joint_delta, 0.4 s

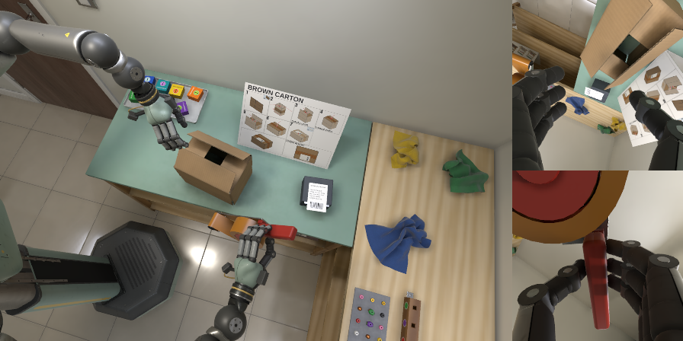R joints 24 69 -27 93 -17 20 22, 695 -366 417, 80 59 -14, -34 62 71, 15, tips 0 -18 145, 23 15 146, 0 15 146, -23 15 147. L joints 100 27 -88 84 -71 13 31, 635 25 417, 17 -41 -90, 53 80 -27, 71, tips 0 45 145, 23 -44 147, 0 -44 147, -23 -44 147. Torso joints 899. Base. Camera 614 -452 1224, 18 29 -94, 85 -53 0

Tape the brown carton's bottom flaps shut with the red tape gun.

R498501502503501499504485t500532482i500483493m500482492r500480491 L500501499502502500501501t500501500i500500500m500500500r500499500 T454 B500500500
